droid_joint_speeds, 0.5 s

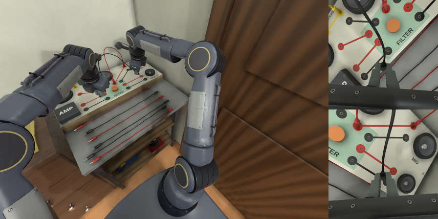R joints 16 30 23 68 -37 65 -35, 617 -316 118, 37 -4 -93, 64 -71 29, 11. L joints -38 50 1 56 -27 72 -8, 573 -88 118, 32 -4 -95, -74 -63 -22, 11. Torso joints 296. Base. Camera 33 -49 545, 50 -39 -77, -62 -79 0

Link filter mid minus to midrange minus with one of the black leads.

[0.14, 0.26, 0.01, -0.23, 0.32, -0.77, 0.53, 1.00, -0.13, 0.29, -0.18, -0.17, -0.03, -0.92, 0.85, 1.00, 0.000, 0.000, 0.000, 0.000]
